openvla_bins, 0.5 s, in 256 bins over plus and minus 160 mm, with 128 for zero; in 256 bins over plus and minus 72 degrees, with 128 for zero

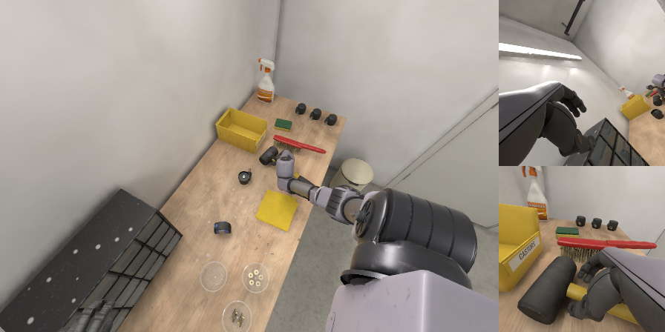R 145 -31 1093, -33 21 92, 67 -63 39, 46, tips 15 16 125, 23 77 125, 5 77 125, -11 40 66, -27 38 59. L -300 318 440, -3 -29 96, -14 95 28, 44, tips 15 -18 124, 23 -76 125, 5 -76 125, -11 -40 66, -27 -38 59. Base. Head -63 57. Camera 1801, 0 -55 -84

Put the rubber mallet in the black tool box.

126 133 124 128 128 128 85 128 135 128 127 122 128 128 121 128 128 128 128 128 128 128 128 128 128 128 128 128 116 128 128 128 128 128 128 128 128 128 128 128 128 128 128 128 128 128 128 128 128
